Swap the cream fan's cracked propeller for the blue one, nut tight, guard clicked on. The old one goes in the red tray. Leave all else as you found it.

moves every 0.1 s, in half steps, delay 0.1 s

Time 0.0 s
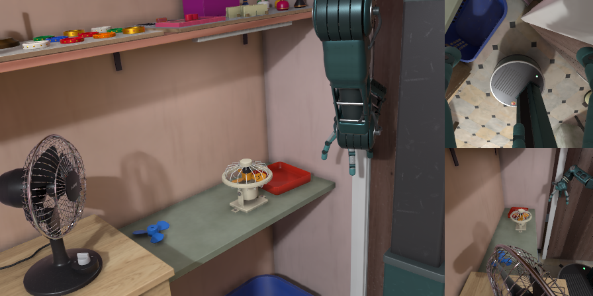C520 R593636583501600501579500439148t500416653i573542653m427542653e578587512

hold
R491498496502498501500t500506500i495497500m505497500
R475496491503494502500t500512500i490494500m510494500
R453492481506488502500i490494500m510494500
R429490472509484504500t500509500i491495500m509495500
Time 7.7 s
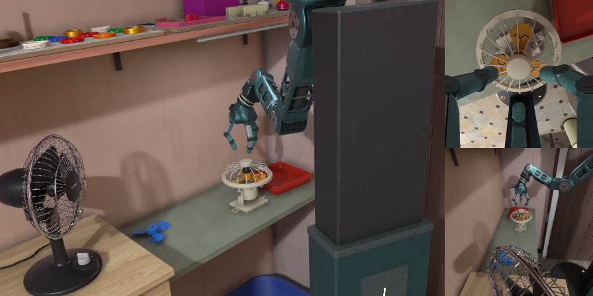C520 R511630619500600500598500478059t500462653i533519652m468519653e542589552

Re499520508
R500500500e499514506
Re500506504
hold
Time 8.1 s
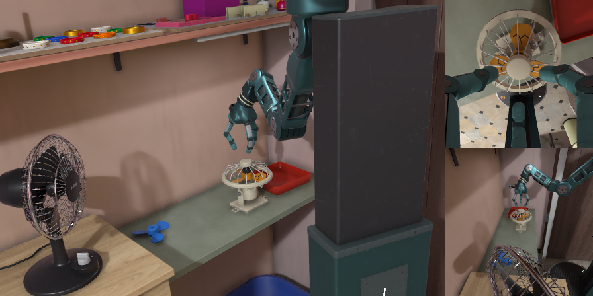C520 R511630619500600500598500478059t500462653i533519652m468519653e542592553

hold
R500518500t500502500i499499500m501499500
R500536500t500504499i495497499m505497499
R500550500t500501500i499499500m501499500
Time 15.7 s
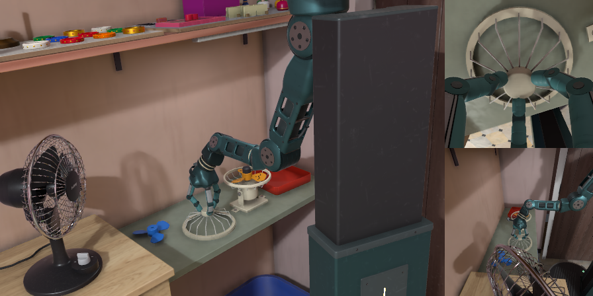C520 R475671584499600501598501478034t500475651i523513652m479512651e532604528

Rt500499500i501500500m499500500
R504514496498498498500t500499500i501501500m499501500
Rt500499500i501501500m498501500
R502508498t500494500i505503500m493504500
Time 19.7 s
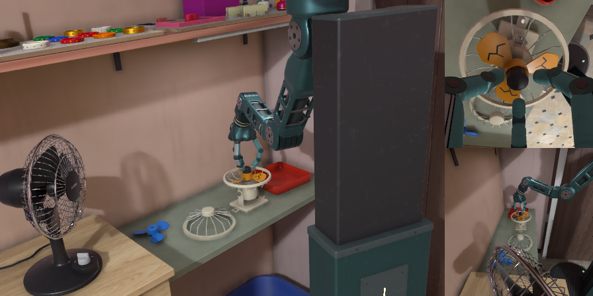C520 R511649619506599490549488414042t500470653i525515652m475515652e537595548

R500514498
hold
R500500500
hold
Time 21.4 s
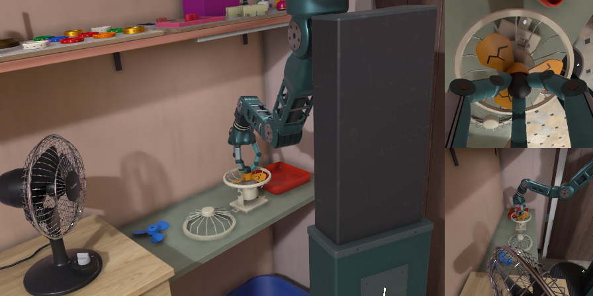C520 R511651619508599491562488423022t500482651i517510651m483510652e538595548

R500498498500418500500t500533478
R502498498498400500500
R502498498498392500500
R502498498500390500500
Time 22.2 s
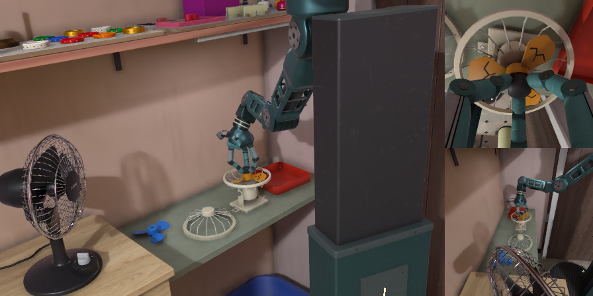C520 R511651619510599507583488554022t500482651i517510651m483510652e536583562

R504498502500390498500
R504498502500390498500
R504498504500390498500
R504498504500390498500
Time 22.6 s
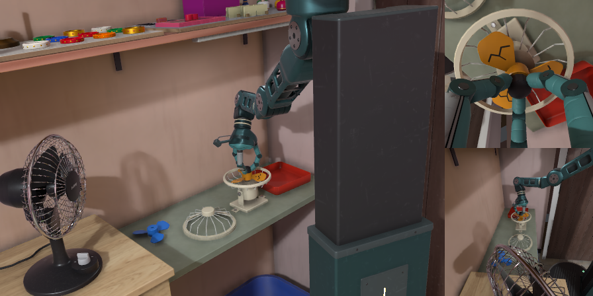C520 R511651619501599513517487598022t500482651i517510651m483510652e531574568

R504498504500390498500
R502498504502390498500
R501496506502392498500
R501496506502392498500
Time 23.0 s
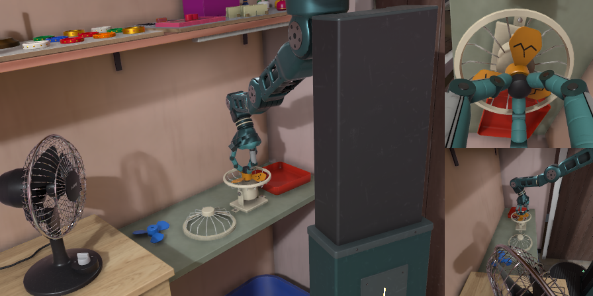C520 R511651619492599510440487579022t500482651i517510651m483510652e528574567

R499498506502390498500
R499498506502390498500
R497496506502390500500
R498496504502390500500
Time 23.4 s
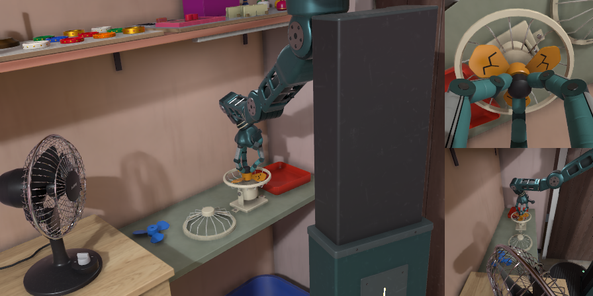C520 R511651619488599500401488509022t500482651i517510651m483510652e527583560

R498496504502392500500
R498498504502392500500
R498496502502390502500
R496496502502390502500
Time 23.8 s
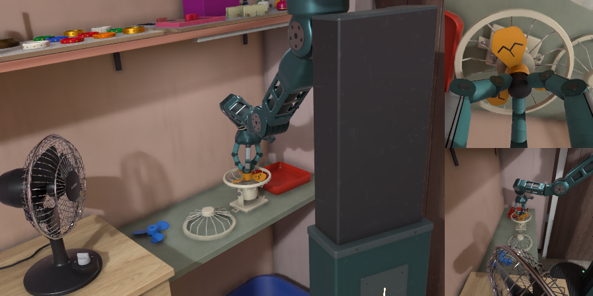C520 R511651619491599491426488434022t500482651i517510651m483510652e531591551

R496498500500392500500
R498496500500396500500
R498496500500414500500
R498496500502438500500
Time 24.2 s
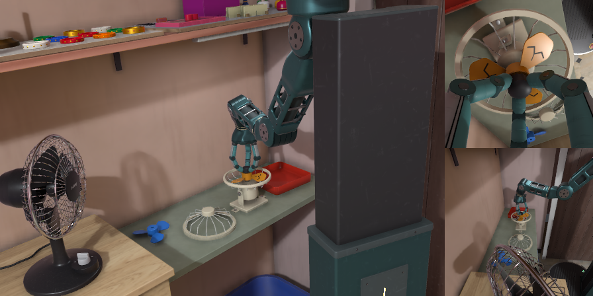C520 R511651619500599488495488401022t500482651i517510651m483510652e535595547

R500496500500466502500
hold
hold
hold
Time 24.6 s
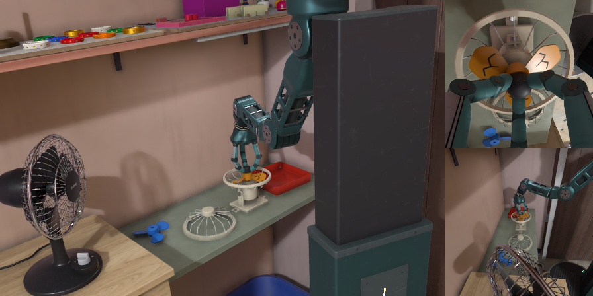C520 R511651619502599488517488402022t500482651i517510651m483510652e536595547

R500498500t500518491i477487486m524487485
R500498500500502500500t500500499i499500500m501500500
Rt500499500i501500500m499500500
R500498500500506500500t500499500i501501500m499501500
R500500500500522500500t500499499i501501499m499501499
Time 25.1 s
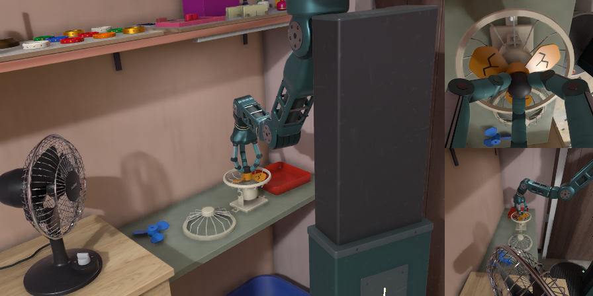C520 R511651619501599489515488402027t500480652i519511652m481511653e536595547

R500500498498542500500t500498499i501501499m499501499
R502500498498570500500t500494501i504502500m496502500
R502500498500594500500i505503500
R500502498500602498500t500496501i503502501
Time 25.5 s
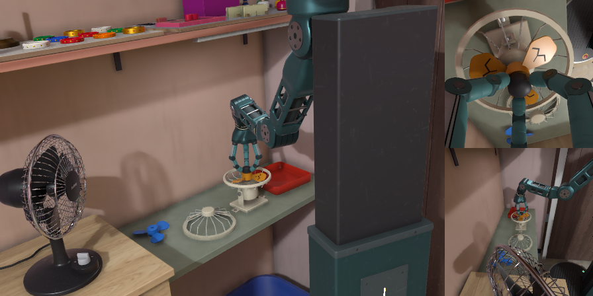C520 R511651619496599488475488404033t500476652i522513652m478513652e533594548

R500500500500604500500
R500500500500604500500t500499500
R500500500500606500500
R500500498500606500500
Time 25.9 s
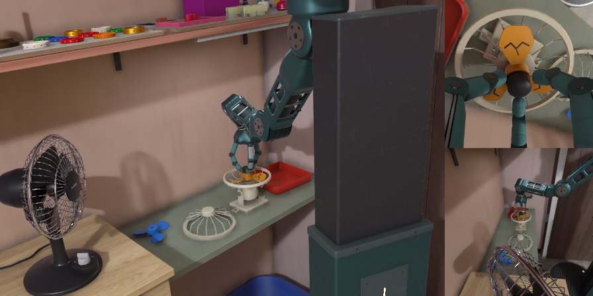C520 R511651619489599494414488450038t500473652i524514652m476514652e529588554

R500500498500604500500
R500500500498602500500
R500498500498604500500
R500498500500604500500
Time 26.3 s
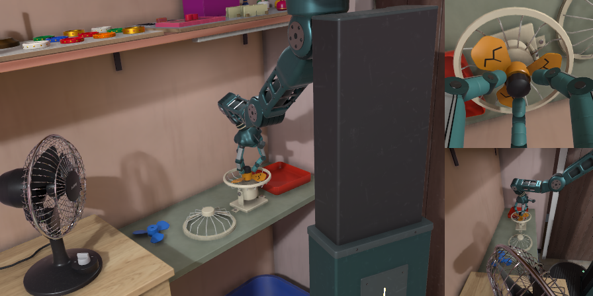C520 R511651619488599503404488526038t500473652i524514652m476514652e527578563

R500500500500604500500
R500500500500604500500
R500498500500604500500
R500498500500604502500
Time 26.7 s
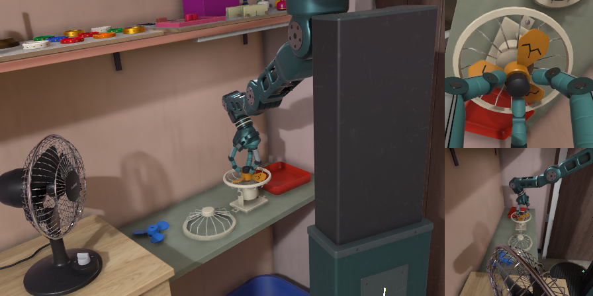C520 R511651619494599511451488586038t500473652i524514652m476514652e528571570

R500500500500604502500
R500502498500604500500
R500500500500604500500
R498500500500604500500
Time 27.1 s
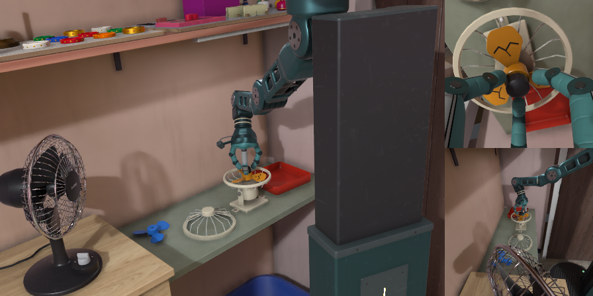C520 R511651619504599512527487595038t500473652i524514652m476514652e533576567

R500500502500606500500
R500500502500606502500
R500500500502604502500
R500500500500604500500
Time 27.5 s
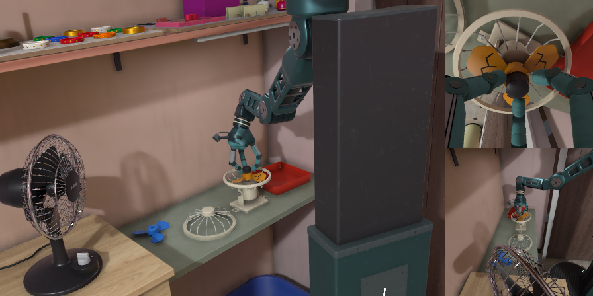C520 R511651619511599506587488548038t500473652i524514652m476514652e537586560

R500500500500604500500
R500500500500604500500
R500502500500604500500
R502500500500604500500
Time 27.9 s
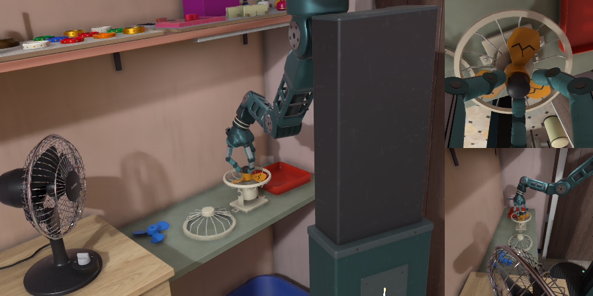C520 R511651619512599496595488472038t500473652i524514652m476514652e538592552

R500500500502600500500
R500500500502582500500
R500500500500560500500
R498500500500532500500
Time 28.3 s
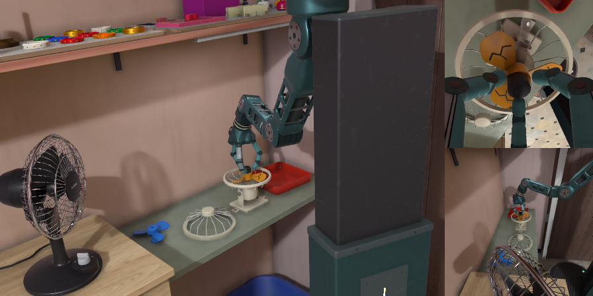C520 R511651620507599490556488418038t500473652i524514652m476514652e537595548

hold
hold
hold
R502500498t500505500i496498500m504498500
hold
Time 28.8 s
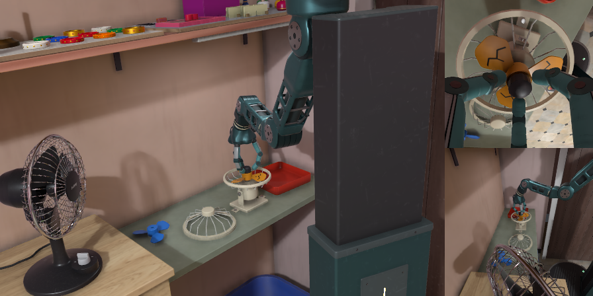C520 R511651619506599490549488414037t500474652i524514652m477513652e537595548

R500500498500498500500i496498500m504498500
R500500500500494500500t500505500i496498500m504498500
R500500500500478500500i496498500m504498500
R500500500500458500500t500499500i496498500m502499500
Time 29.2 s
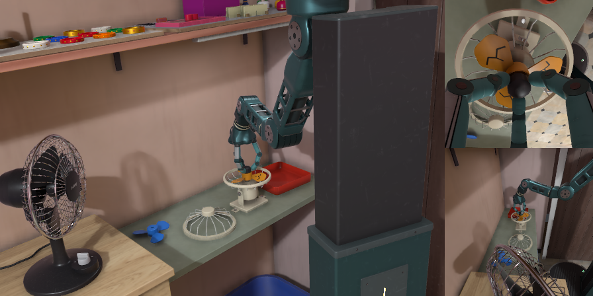C520 R511651619507599491556488418027t500479653i519511653m481511653e538595548

R500500498498430500500t500503499i497498499m504498499
R500500498498406500500t500509496i489494494m512493494
R500500498500398500500t500516493i483490490m518489490
R500500498500396500500t500518492i481489489m520488488
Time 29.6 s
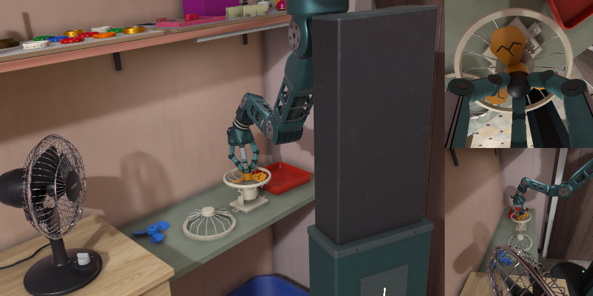C520 R511651619512599496594488467024t500479652i517510652m482510652e539593552

R500498498500394500500
R502498498500396500500m519489489
R502498498500396500500t500516492
R502498500500396500500
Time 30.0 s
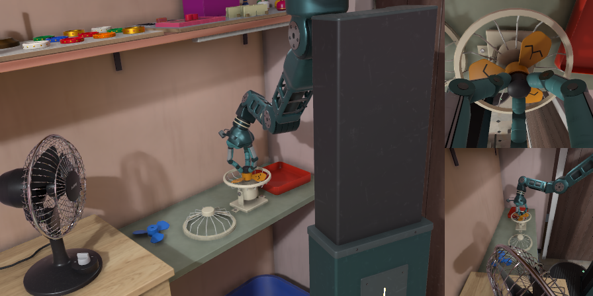C520 R511651619511599506589488543024t500480652i517510652m483510652e537586559

R502498500500396498500
R502498500500396498500
R502498500500396500500
R504498502500396500500
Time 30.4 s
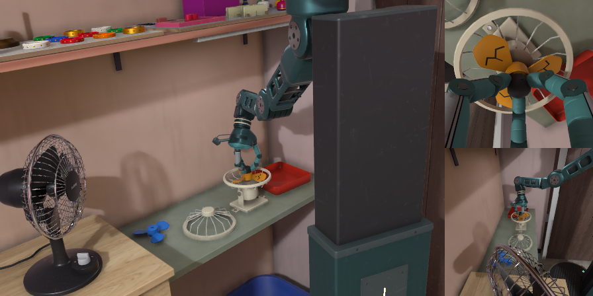C520 R511651619504599512532488594024t500480652i517510652m483510652e533577567

R504498502500394498500
R502498502500394498500
R502498502500396498500
R502498502500396500500
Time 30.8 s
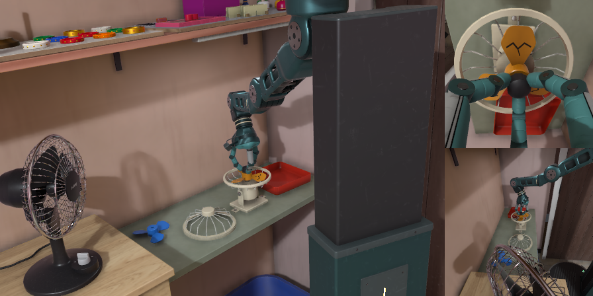C520 R511651619494599511456488589023t500480652i517510652m483510652e528571569

R502498504500396500500
R502498504502396500500i482488489m518488489
R500498504502396500500i482488489m518488489
R500498504502396500500i482488489m518488489
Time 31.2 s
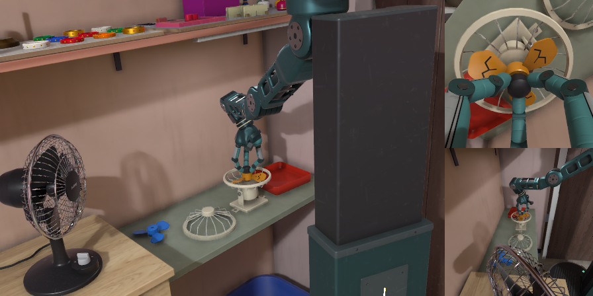C520 R511651619488599503406487531023t500480652i517510652m483510652e527579563

R500498504502396500500i482488489m518488489
R500498502502396500500i482488489m518488489
R500498502500396500500i482488489m518488489
R500498502500396500500i482488489m518488489
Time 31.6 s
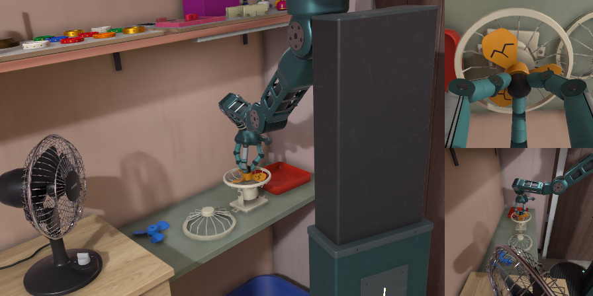C520 R511651619489599494412487455023t500480652i517510652m483510652e529588554

R498498502502394500500i482488489m518488489
R498498502502396500500i482488489m518488489
R498498502500396500500i482488489m518488489
R498498500500400500500i482488489m518487489
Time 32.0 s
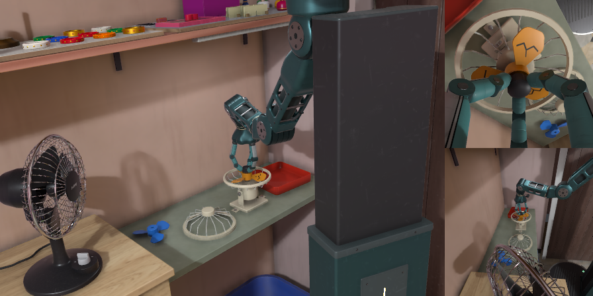C520 R511651619497599488470488405023t500480652i517510652m483510652e533594548

R500498500500418500500i482488489m518487489
R500498502500440500500i483488489m518487489
R500498500500468502500t500514494i486489491m515489491
R500498500500490502500t500515493i483488490m517488490
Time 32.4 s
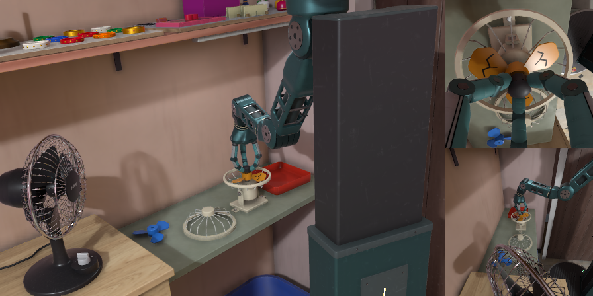C520 R511651619502599488516488402024t500480652i517510652m483510652e536595547

Rt500516492i482487489m518487489
Ri482487489m518487489
Rt500512495i487490493m514490493
Rt500504499i495497498m505497498
Rt500499500i501500500m499500500
R500498500500502500500t500499500i501501500
R500500500500506500500t500498499i501501499m499501499
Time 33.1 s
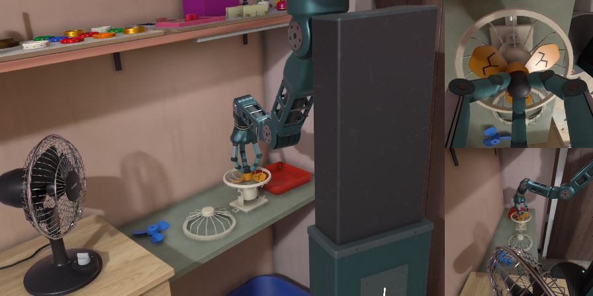C520 R511650619502599488516488402027t500479652i519511652m481511653e536595547

R500500500500522500500t500498499i501501499m499501499
R502500500498542500500t500495500i504502500m496502500
R502500498498570500500i504503500m495503500
R502502498500592498500m497502500
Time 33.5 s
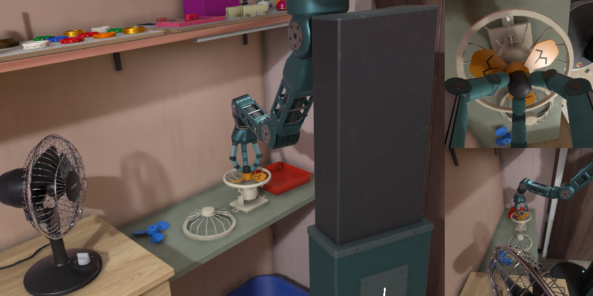C520 R511650619498599488492488401033t500475652i522512652m479512652e534595548

R500500498500602498500
R500500500500606500500t500499500
R500500500500606500500
R500500500500604500500
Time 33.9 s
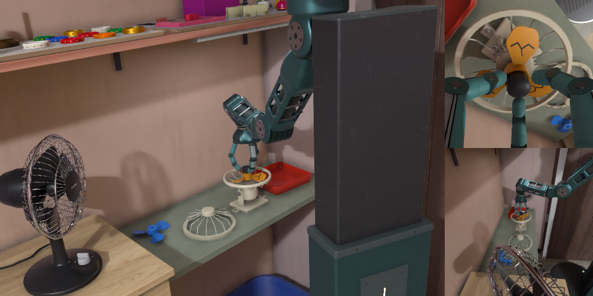C520 R511651619491599492425488435038t500473652i524514652m476514652e530590553

R500500500500604500500
R500500498500604500500
R500498498500604500500
R500498500500604500500
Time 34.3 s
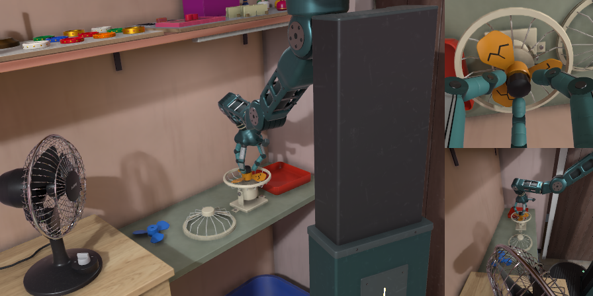C520 R511651619488599501401487507039t500473652i524514652m476514652e527582560

R500500500500604500500
R500500500500604500500
R500498500500604500500
R500498500500604500500
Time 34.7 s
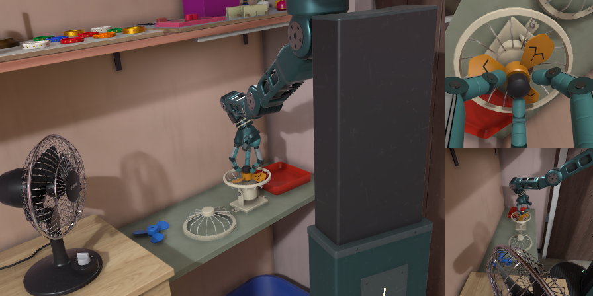C520 R511651619492599510435487575039t500473652i524514652m476514652e527573568

R500500500500604502500
R500500500500604502500
R500500500500604500500
R500500500500604500500
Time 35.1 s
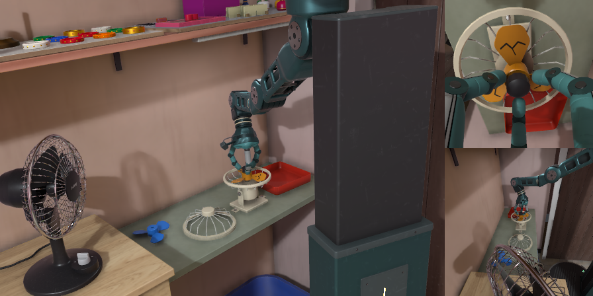C520 R511650619501599513508487599039t500473652i524514652m476514652e532575568

R498500500500604502500
R500500500500606502500
R500500500500604500500
R500500500500604500500
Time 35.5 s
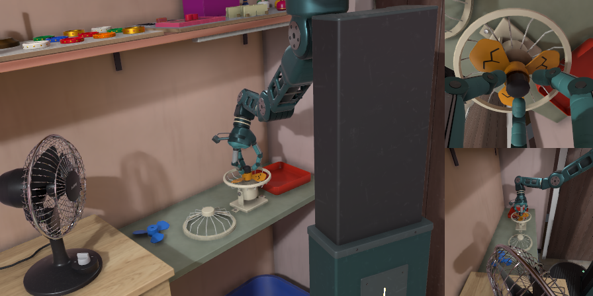C520 R511650619510599508576488564039t500473652i524514652m476514652e536584562

R500500502500604500500
R500500500500604500500
R500500500502604500500
R500502500502604500500
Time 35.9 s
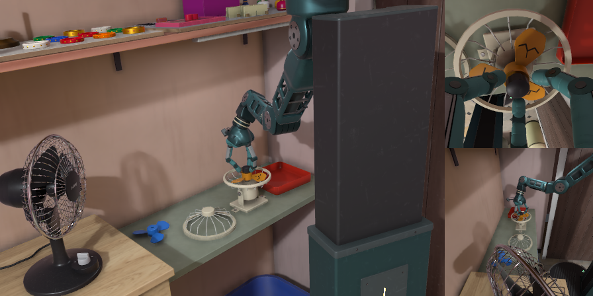C520 R511650619513599499599487491039t500473652i524514652m476514652e538591554

R502502500500604500500
R500500500500600500500
R500500500502584500500
R500500500502560500500
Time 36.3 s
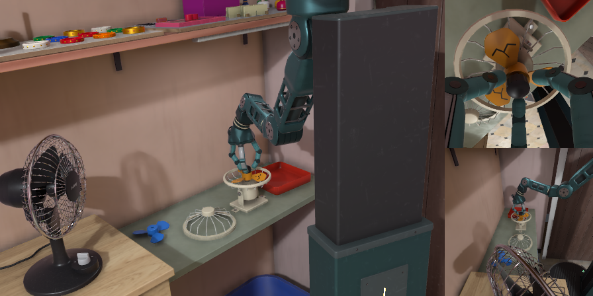C520 R511650619508599491566488426039t500473652i524514652m476514652e538595548

R498500500500532500500
hold
hold
Rt500502500i499499500m502499500
